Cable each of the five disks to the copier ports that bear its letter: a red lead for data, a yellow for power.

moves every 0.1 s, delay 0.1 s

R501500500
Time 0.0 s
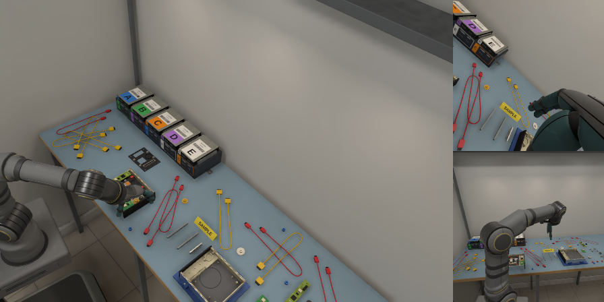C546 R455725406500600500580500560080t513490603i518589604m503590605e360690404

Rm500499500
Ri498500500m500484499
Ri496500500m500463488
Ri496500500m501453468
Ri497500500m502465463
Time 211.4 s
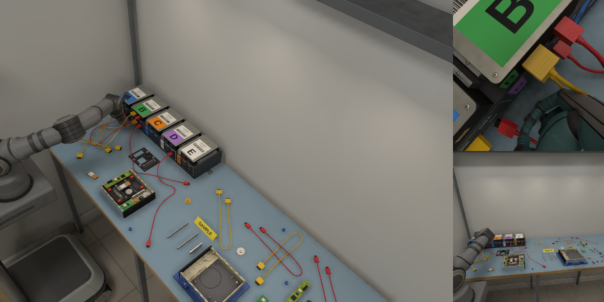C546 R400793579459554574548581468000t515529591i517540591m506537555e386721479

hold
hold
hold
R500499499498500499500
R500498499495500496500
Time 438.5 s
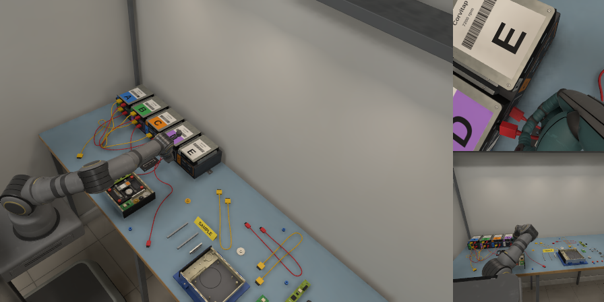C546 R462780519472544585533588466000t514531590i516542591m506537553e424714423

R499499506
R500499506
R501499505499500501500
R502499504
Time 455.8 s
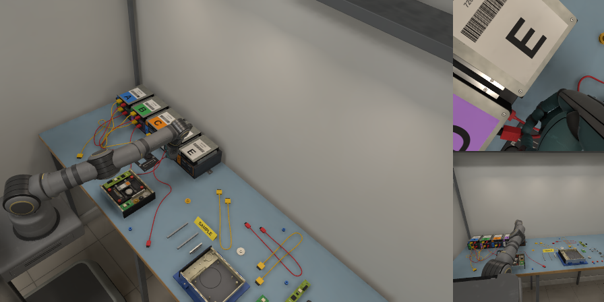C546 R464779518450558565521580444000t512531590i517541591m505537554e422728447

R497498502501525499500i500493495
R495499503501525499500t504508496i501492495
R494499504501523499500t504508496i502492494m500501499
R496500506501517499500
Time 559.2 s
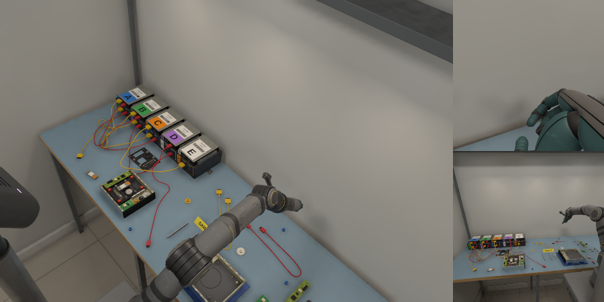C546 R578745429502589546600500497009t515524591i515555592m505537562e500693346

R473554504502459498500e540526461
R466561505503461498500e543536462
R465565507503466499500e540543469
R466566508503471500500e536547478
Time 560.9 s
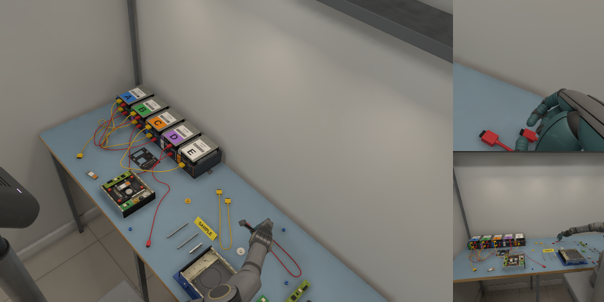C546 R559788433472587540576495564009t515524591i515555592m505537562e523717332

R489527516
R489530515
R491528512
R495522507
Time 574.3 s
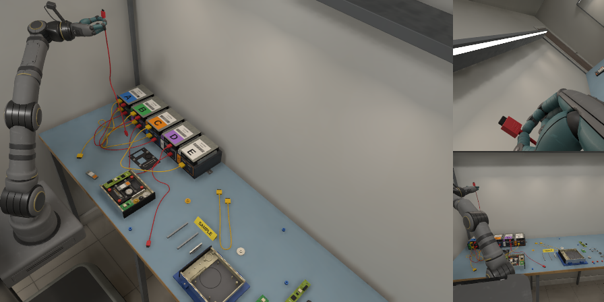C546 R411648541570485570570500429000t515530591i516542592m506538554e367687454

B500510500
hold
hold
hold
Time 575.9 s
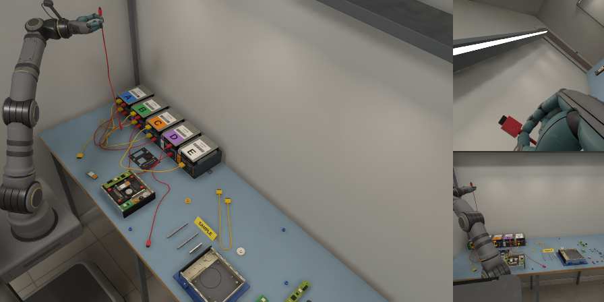C546 R408648544570485570571500429000t515530591i516542592m506538554e364687457

hold
hold
hold
hold
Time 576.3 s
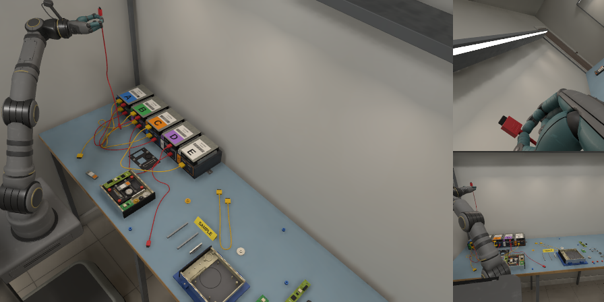C546 R408648544570485570571500429000t515530591i516542592m506538554e364687457

hold
hold
hold
hold
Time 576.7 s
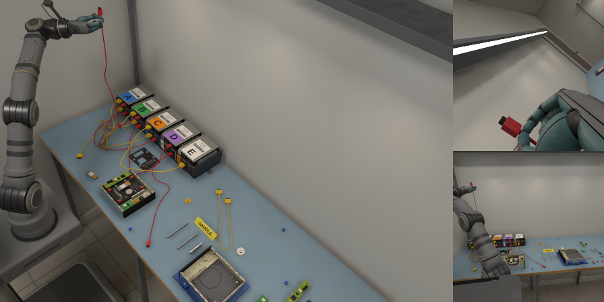C546 R408648544570485570571500429000t515530591i516542592m506538554e364687457

hold
hold
hold
hold
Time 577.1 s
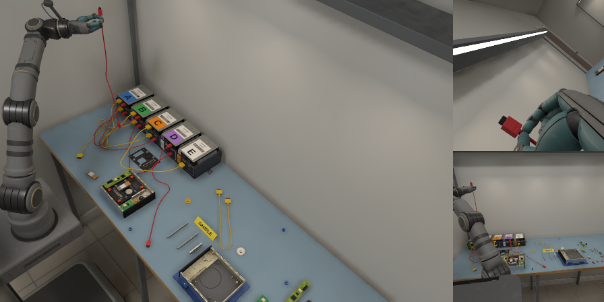C546 R408648544570485570571500429000t515530591i516542592m506538554e364687457

hold
hold
hold
hold
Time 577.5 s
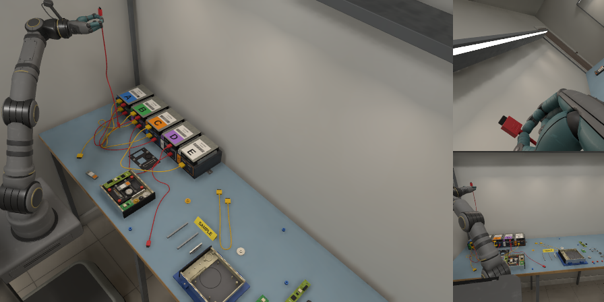C546 R408648544570485570571500429000t515530591i516542592m506538554e364687457

hold
hold
hold
hold
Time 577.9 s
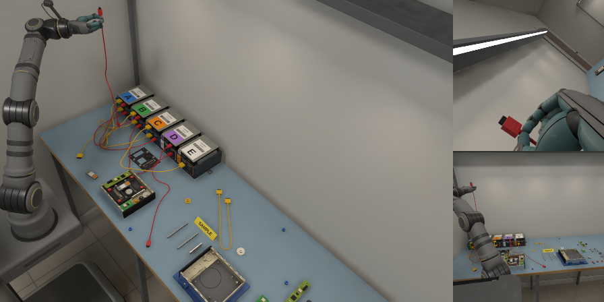C546 R408648544570485570571500429000t515530591i516542592m506538554e364687457

hold
hold
hold
hold
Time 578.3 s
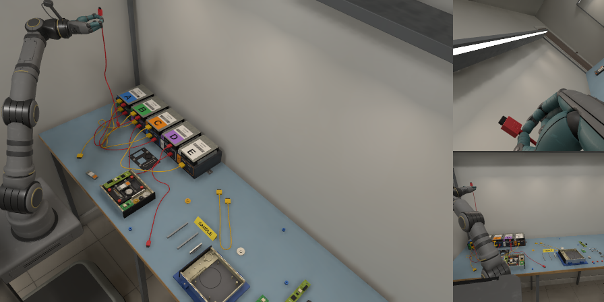C546 R408648544570485570571500429000t515530591i516542592m506538554e364687457

hold
R502500500
R504502501
R506504502
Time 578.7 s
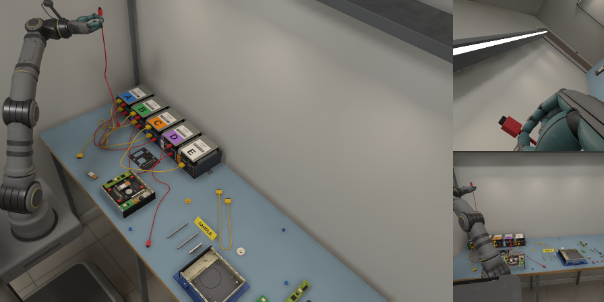C546 R408648544570485570571500429000t515530591i516542592m506538554e364687457

R509507504500499500500
R511510505501498501500
R514513508501497501500
R517517510501496501500
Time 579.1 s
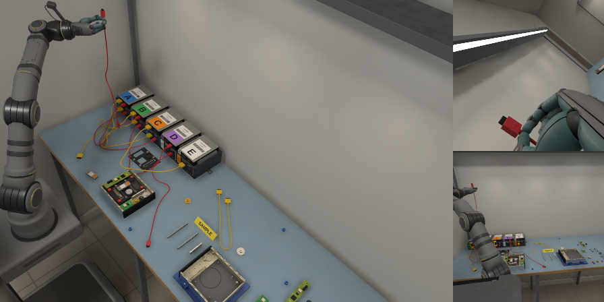C546 R410651545569485570571500430000t515530591i516542592m506538554e364687458

R520521512501496501500
R521524513501496501500
R518529510501497501500
R512533506
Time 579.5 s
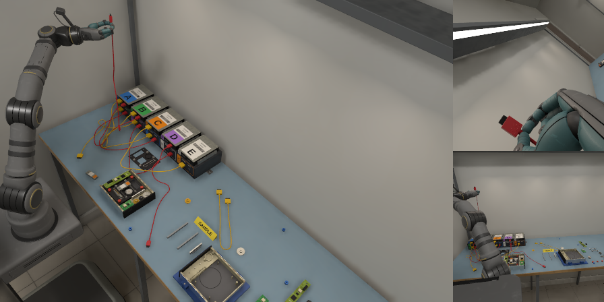C546 R416657549567484573574502433000t515530591i516542592m506538554e366687457

R505536501
R500537498
R493535494
R488533489
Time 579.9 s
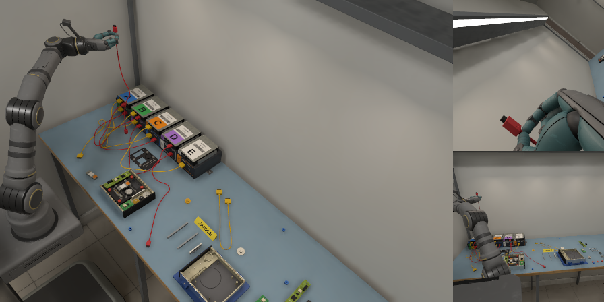C546 R417669550566484574575502434000t515530591i516542592m506538554e367686455

R485531485
R483531480t500506497i501494496
R484535474i501495496m500500499
R486541466i501494496
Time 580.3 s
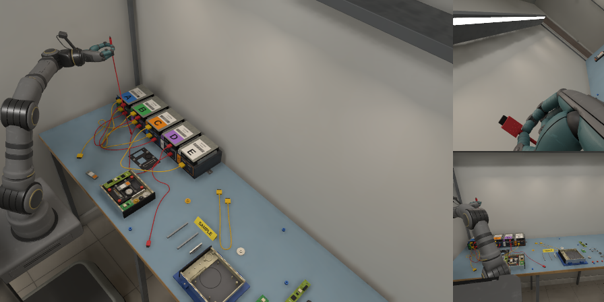C546 R412677546566484574575502434000t515530591i517542592m506538554e366684452

R491546459t500507497
R496550454t501508496i502493495m500500499
R503551452i502492495
R509552451t501509495i502491494
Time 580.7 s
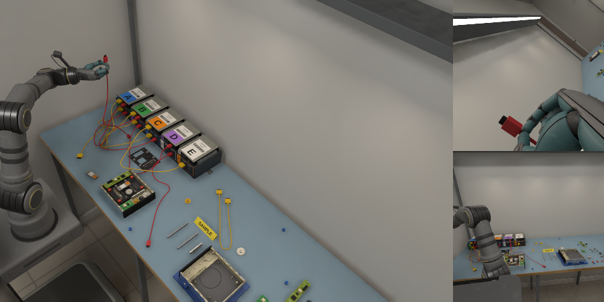C546 R409691534565484574575502434000t515530591i516542592m506538553e365680444

R515553452
R519553453
R522553454
R524553456
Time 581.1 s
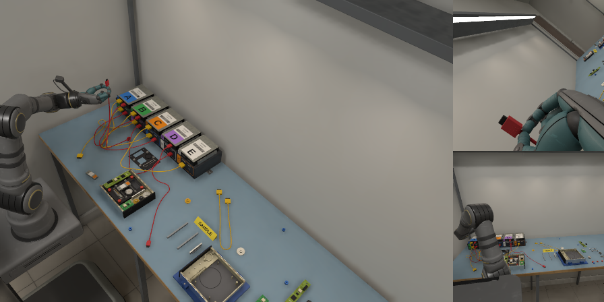C546 R413707520565484574575502434000t515530591i516542592m506538553e364677436

R527553457
R530553459
R532553460t500508496i501492495
R533553462t500506497i501495496
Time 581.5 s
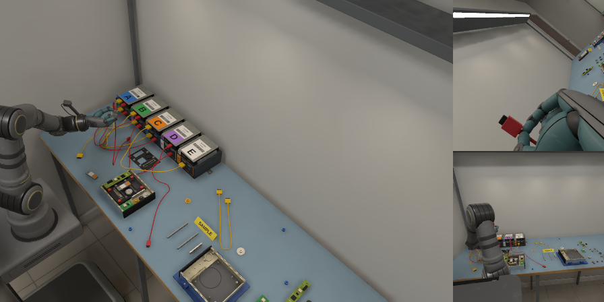C546 R420723507565484574575502434000t515530591i516542592m506538553e365677435

R535553464t500505498i501495497
R536552466499500502500m500500501
R538552468495500506500t500506497i501494496
R539551470491500510500t499507497i499494496
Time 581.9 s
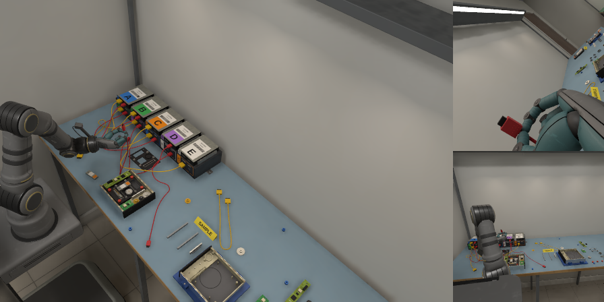C546 R431739497565484574575502434000t516530591i519542592m506538553e370679442

R538549473485500515500t499508496i498493495m500500499
R538546476481500519500
R536543479478500523500t500509495i498493495
R536540482476501525500t500509495i499492494
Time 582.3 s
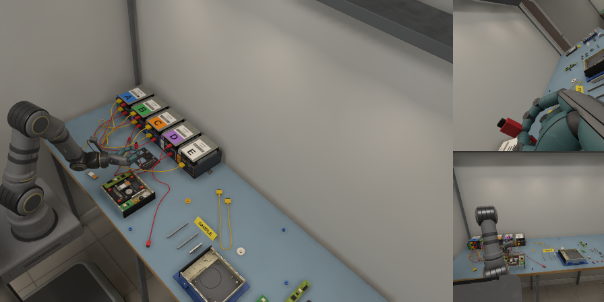C546 R442754489566505575575503434000t515531591i518542592m506538553e376682445

R535538486474501526500
R535537489473500527500
R535537492473500527500
R536536494473500527500
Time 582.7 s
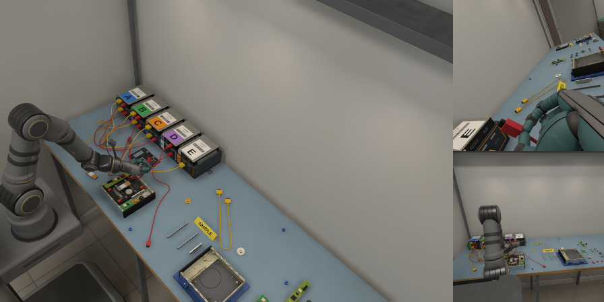C546 R453767484561541568573505432000t515531591i517542592m506538553e378681442

R537535498473499527500
R538534502473497525500
R539531506472493522500
R538528510471489519500
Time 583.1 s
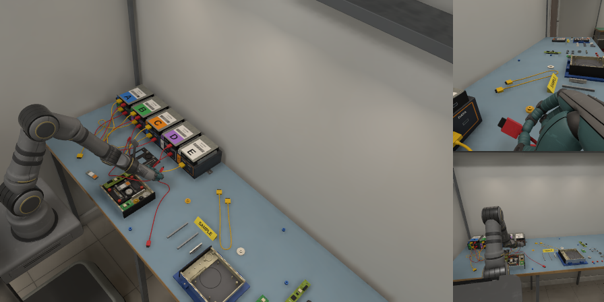C546 R463779482545573552571505430000t515531591i517542592m506538553e383683444

R536524513471485515500
R534521515473483511500
R531518516477483507500
R528515517483484504500
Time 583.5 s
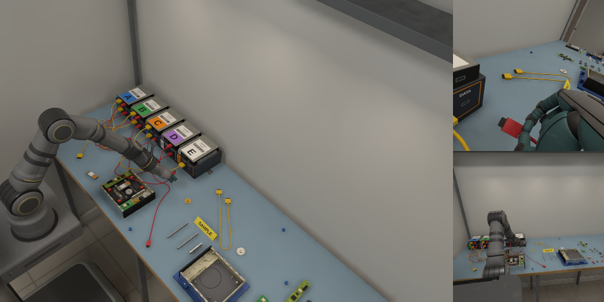C546 R474787486527591532580498440000t515531591i517542592m506538553e392691450

R523511516488488502500t501508496i501492495
R518507514493492501500t501509495i501492494
R512504510t501506497i501494496
R508502506498497500500t501504498i501496497
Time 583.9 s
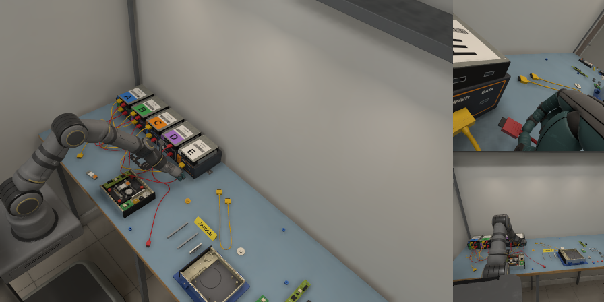C546 R480790490521595523587493451000t514531591i516542592m506538553e399697453

Rm500500501
R502500501
Rm500500502
hold
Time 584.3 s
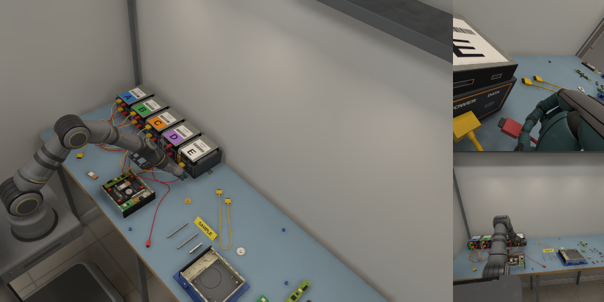C546 R482791491520595522588492453000t515531591i517542592m506538553e400699453

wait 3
R500499500
R499499500
hold
hold
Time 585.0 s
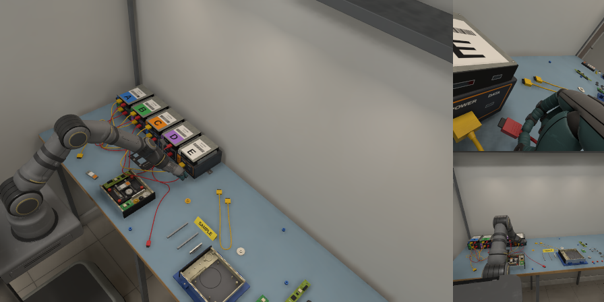C546 R482791491520595522588492453000t515531591i517542592m506538555e400699453

hold
R502501501501502502500
R504501503502504505500
R508503505504507509500
R511504507505509513500
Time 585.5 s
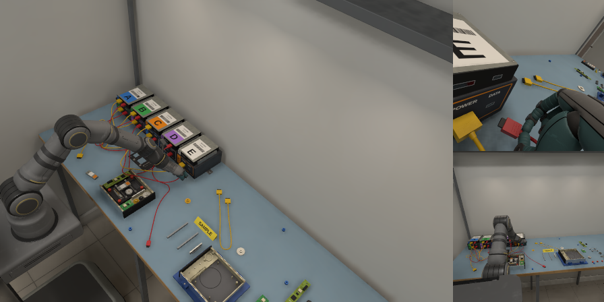C546 R482791491519595523587494452000t515531591i517542592m506538555e401699453

R511504508505508512500
R509502507504506510500
R506501505t500505498i500495497
R503500502
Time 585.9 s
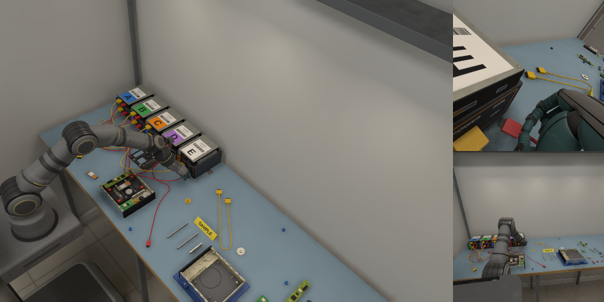C546 R485792494510596526583506445000t515531591i517542592m506538555e406704451

hold
hold
hold
hold
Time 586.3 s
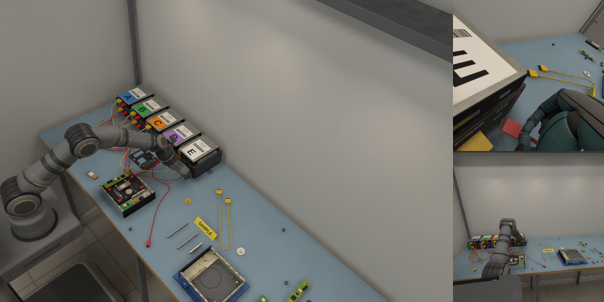C546 R485792494508596527582509444000t514531591i516542592m506538555e408705450

R501499501
hold
R502498502
R503499503
R504499503
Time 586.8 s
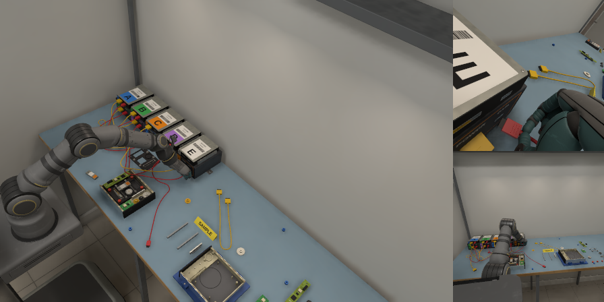C546 R485792495508596527582509444000t514531591i516542592m506538555e408705450

R504499503500501500500
R503499502500503500500
R501498502500508500500
R500499502500514500500
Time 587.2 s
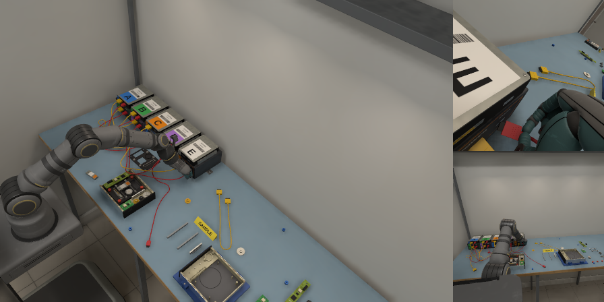C546 R486792495509596526581509442000t514531591i516542592m506538555e408706451

R498499502500520500500t501506497i501494496m500500499
R497499503500524500500
R496499504500525500500t501507496i501493495
R495500505500525500500t502508496i500493495m500500499
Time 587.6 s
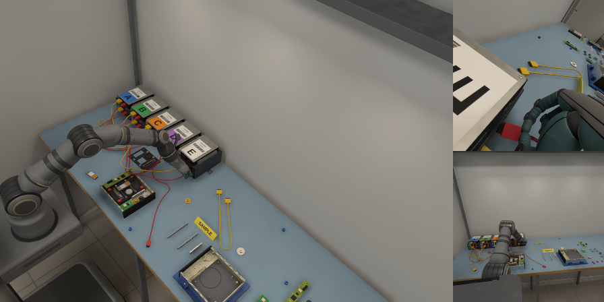C546 R486791496513596524569509428000t514531591i518541592m506538554e408709453

R496500507500519500500t502509495i500492494
R498500507500513500500
R499500507500504500500
R501499506500497500500
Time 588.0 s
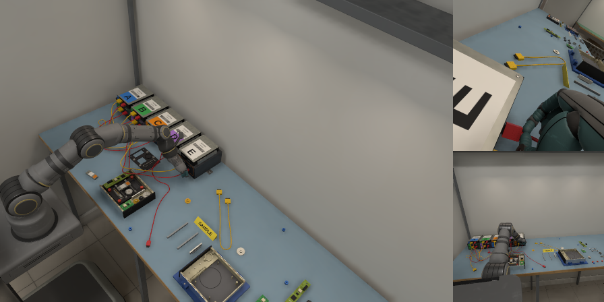C546 R484791497518596521553509416000t513531591i516542592m506538553e408713457

R502500505500489500500
R503500505500483500500
R504500504500479500500e497487493
R504500504500478500500
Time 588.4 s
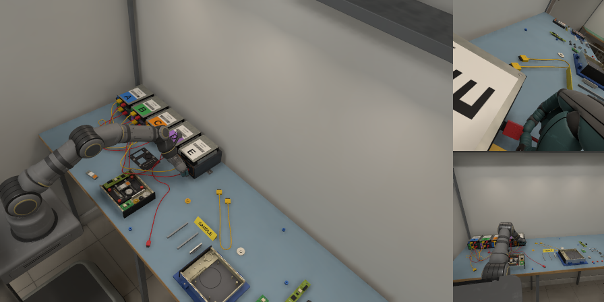C546 R484791497515596523561509421000t513531590i516542591m506538553e408712457

R504500505500480500500
R503500505500483500500i502491495
R503500505500488500500
hold
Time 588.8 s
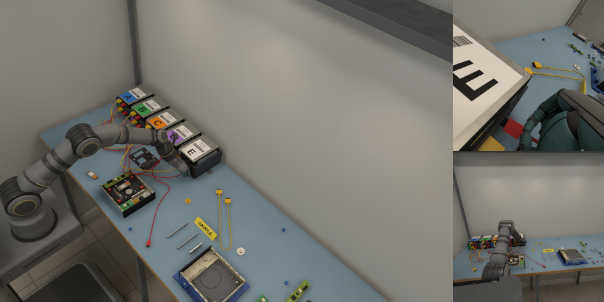C546 R485791497511596525575508435000t513531590i516542591m506538553e407708454

hold
hold
hold
R500500504
R498500502
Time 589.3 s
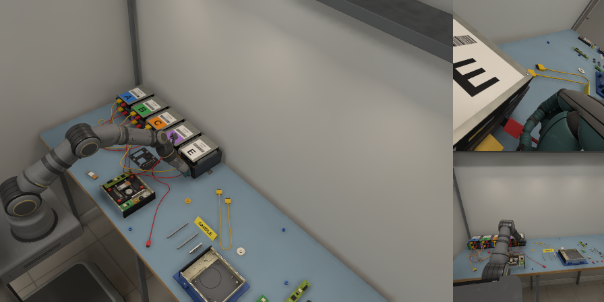C546 R485791497510596525578508438000t513531591i516542592m506538553e407707453

R496500499
R494501497
hold
Rt502506497i501494496
